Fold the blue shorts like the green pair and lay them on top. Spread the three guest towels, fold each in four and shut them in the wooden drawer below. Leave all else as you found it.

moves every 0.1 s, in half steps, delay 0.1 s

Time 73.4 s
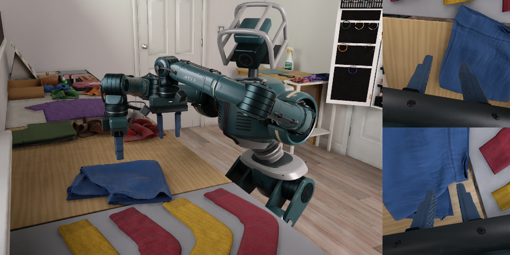C517 R446601493500600500529500404032e461564565 L481591510501600499404500471042e540552467

B497483500
B495477500
B494471500
B494468501
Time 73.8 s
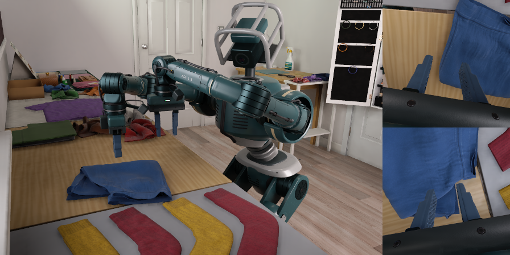C517 R443602499500600500529500404032e458564571 L478591516501600499404500471042e537552474

B494467501
B493468500
B493469500
B495473500
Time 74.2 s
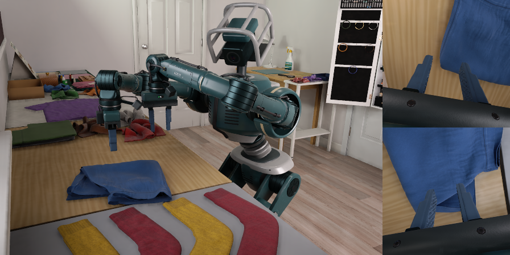C517 R437601512500600500529500404032e451564584 L471591529501600499404500471042e531552487

B496478500
B497484500
B498491500
hold
